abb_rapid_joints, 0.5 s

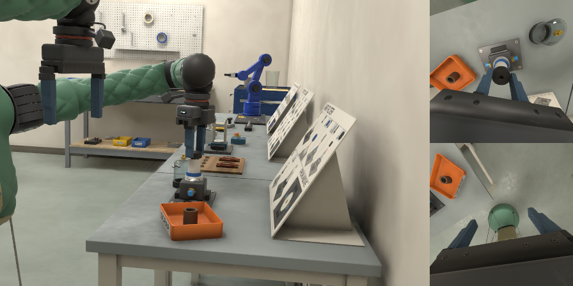R joints 120 49 -89 126 -61 97 -95, 541 -144 1061, 0 0 -100, -10 -100 0, 110. L joints 111 58 -98 123 105 -93 -130, 623 252 933, 0 0 -100, 24 97 0, 36. Torso joints 455. Camera 1039 -846 1166, -31 93 -17, 95 32 5
T_ROB_R: MoveAbsJ [119.8,48.6,-89.5,125.7,-61.0,96.6,-95.3], vmax, fine, tool0;
T_ROB_R: g_MoveTo 110.0;
T_ROB_L: MoveAbsJ [111.1,58.5,-97.8,123.0,104.6,-92.5,-129.7], vmax, fine, tool0;
T_ROB_L: g_MoveTo 36.0;
Set_torso [455.2];

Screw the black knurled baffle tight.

T_ROB_L: MoveAbsJ [111.1,58.4,-97.8,122.9,104.6,-92.5,-130.2], vmax, fine, tool0;
T_ROB_L: g_MoveTo 46.0;
